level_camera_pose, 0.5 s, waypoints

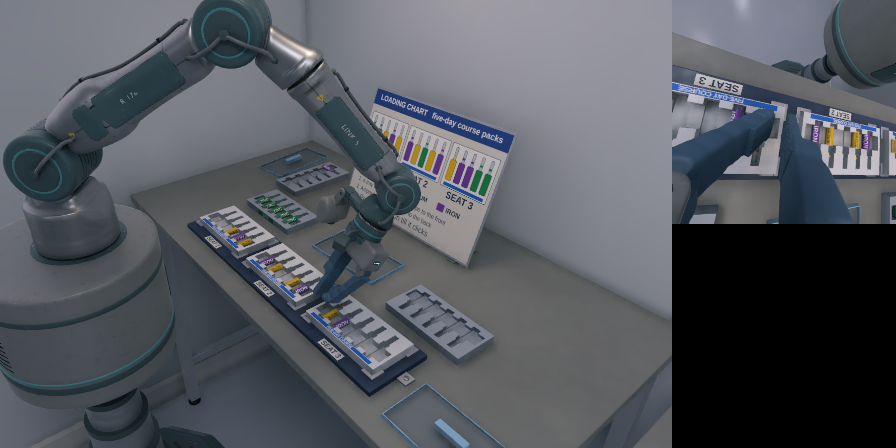R -28 647 823, -53 84 -9, -51 -23 83, 13. Base. Camera 718, 0 52 86, 100 1 0
R493662456447584491449477583013 B500500500

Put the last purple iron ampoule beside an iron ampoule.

R471662496447584512482475595013
